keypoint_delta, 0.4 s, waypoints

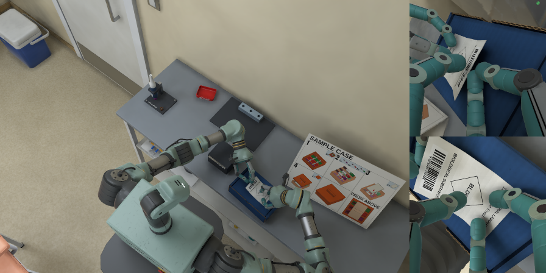R 279 1439 506, -39 84 37, 62 53 -58, 29, tips 0 -22 147, 20 11 146, -19 11 147. L 209 1433 572, 27 47 -84, -95 25 -17, 7, tips 0 6 145, 20 -11 146, -3 -5 146. Base. Camera 1533, 1 87 49, 100 -1 0

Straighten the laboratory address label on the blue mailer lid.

R482489519489493507509509488t500500500i510515505m496504502 L478490522506499502492503499t500496498i500500500m505507496 B500500500
